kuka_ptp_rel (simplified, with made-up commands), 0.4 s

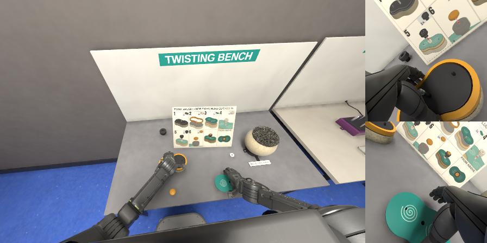R joints -18 59 -41 111 -9 -41 74, 291 -291 54, -7 0 -100, 100 -1 -7, 81, tips 13 -22 97, 18 101 97, 3 102 98, -11 102 95, -24 99 77. L joints 8 5 -43 82 -18 -58 53, 446 17 49, -1 -2 -100, -100 -3 1, 81, tips 15 13 103, 18 -90 103, 2 -87 104, -11 -88 101, -24 -94 81. Torso joints 928. Base. Head -7 49. Camera 130 -11 796, 65 -8 -75, -12 -99 0

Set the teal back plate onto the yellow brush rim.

R: PTP_REL {A1 -0.07, A2 -0.03, A3 0.01, A4 0.12, A5 -0.11, A6 -0.13, A7 0.03}
L: PTP_REL {A1 -4.20, A2 5.59, A3 0.47, A4 12.16, A5 -1.86, A6 -0.08, A7 -0.65}
L: SET_thumb({thumb_x -2.1, thumb_y 5.1, thumb_z -4.0})
L: SET_index({index_x 0.1, index_y -6.5, index_z -4.0})
L: SET_middle({middle_x 0.9, middle_y -9.8, middle_z -3.0})
L: SET_ring({ring_x 1.1, ring_y -8.9, ring_z -3.3})
L: SET_little({little_x -0.4, little_y -2.1, little_z -1.7})
